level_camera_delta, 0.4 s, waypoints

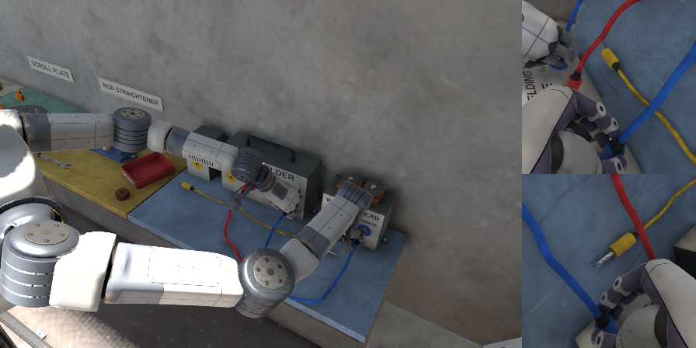R 268 790 716, 68 71 17, -70 57 43, 13, tips 15 32 124, 23 58 125, 6 63 125, -10 40 63, -21 39 56. L 79 788 831, 15 85 50, -84 -15 52, 13, tips 15 -32 124, 24 -59 125, 6 -62 125, -10 -41 62, -21 -39 56. Base. Camera 853, 0 62 79, 100 -1 0

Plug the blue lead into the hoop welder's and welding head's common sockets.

R506496516501500500487t504534483i497483493m499480491r500501496l500500496 L508500522500500500487t504463482i496518492m499520490r500500496l500499497 B500500499
